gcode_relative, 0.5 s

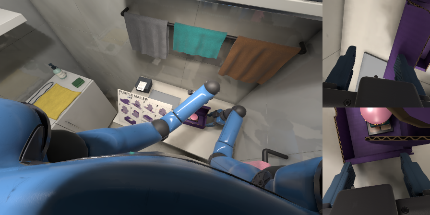R 469 -284 73, 7 43 -90, 99 -15 0, 74. L 549 -186 217, 33 -5 -94, -93 14 -34, 62. Base. Camera 95 9 875, 47 7 -88, 15 -99 0

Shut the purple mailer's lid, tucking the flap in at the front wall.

T1 G91 G1 X-4.2 Y1.3 Z-13.9
T2 G91 G1 X-59.9 Y10.8 Z-39.5 A1.6 B9.0 C-0.3 S62.1
